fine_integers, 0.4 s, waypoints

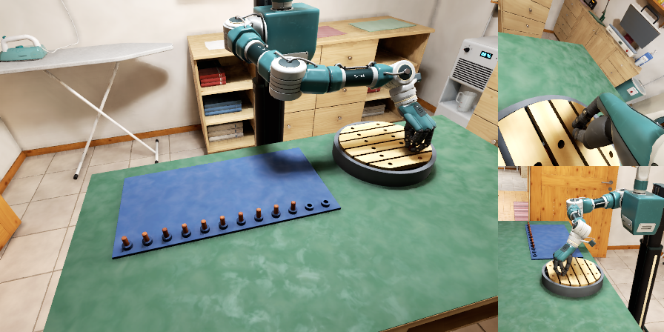R 527 270 77, 0 -3 -100, 90 43 -2, 1, tips 15 36 125, 23 48 125, 6 56 126, -10 41 61, -21 40 55. Base. Camera 1127 -379 586, -78 17 -61, 24 97 -4
52654,26956,7696,16698,26439,-457,128,1521,3590,12476,2343,4793,12487,584,5643,12570,-979,4114,6086,-2108,4028,5481,0,0,0

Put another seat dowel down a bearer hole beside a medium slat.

52675,26991,7542,16694,26441,-446,291,1521,3489,12476,2343,4892,12487,585,5752,12575,-993,4086,6110,-2066,4023,5464,-3,1,0
